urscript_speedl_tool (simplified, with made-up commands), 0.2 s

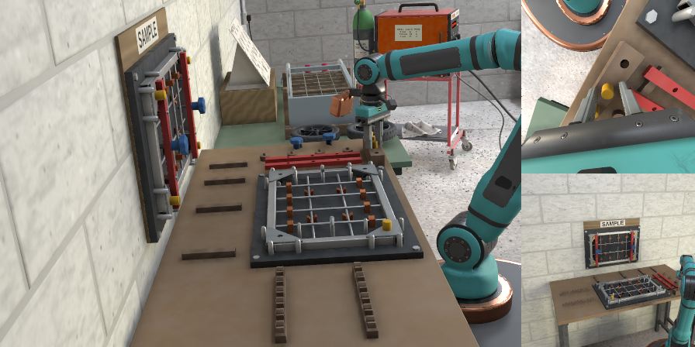R 294 607 1859, 0 100 0, -73 0 -69, 38. Camera 663, -3 34 94, 100 8 0

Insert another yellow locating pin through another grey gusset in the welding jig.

speedl(in_tool([-0.001, 0.003, -0.001, 0.00, 0.00, 0.00]), a=5)
rq_move(250)
